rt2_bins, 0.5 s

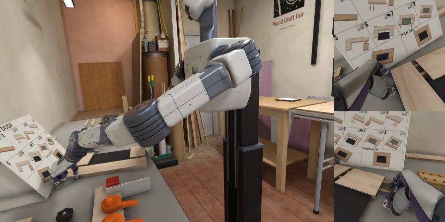R 647 -330 3, 16 55 -82, 99 -10 13, 6, tips 18 32 107, 18 62 108, 6 44 70, -10 41 61, -22 40 55. L 685 -53 16, -2 -34 -94, -100 8 0, 19, tips 15 -23 125, 15 -70 125, 6 -43 74, -10 -40 66, -22 -39 60. Base. Camera 432 679 386, -25 -95 -18, -96 27 -8

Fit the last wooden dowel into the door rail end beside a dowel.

0 128 124 140 128 128 128 239 128 128 128 128 128 128 128 128 131 128 128 130 128 128 130 128 128 128 128 128 128 206 128 128 127 128 128 128 128 128 128 128 128 128 128 128 128 128 128 128
